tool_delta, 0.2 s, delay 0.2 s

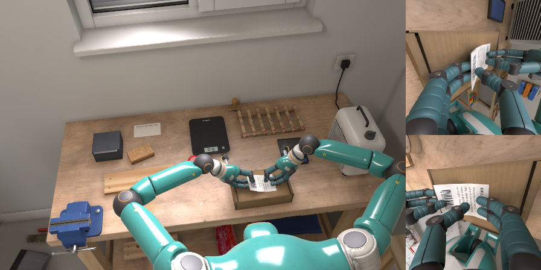R 217 1229 776, -51 86 -7, 85 51 11, 12, tips 0 -15 146, 12 13 146, -12 14 147. L 134 1221 766, 74 67 9, 67 -74 2, 3, tips 0 11 145, 12 -10 146, -12 -8 147. Base. Camera 2194, -3 77 64, 100 4 0

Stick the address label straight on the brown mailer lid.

R500502503500500500506t500500500i500508503m500503501 L500500500500500500513t500504500i500494500m500489500 B500500500
